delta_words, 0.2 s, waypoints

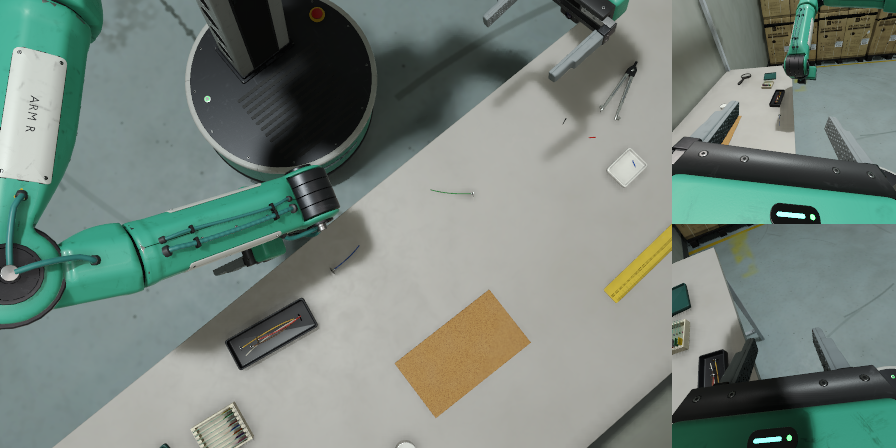R -197 867 68, -76 59 -28, -36 -1 93, 70. L 246 680 321, -73 20 -65, -60 27 75, 110. Camera 1005, 0 99 12, 100 0 0

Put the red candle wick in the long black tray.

done
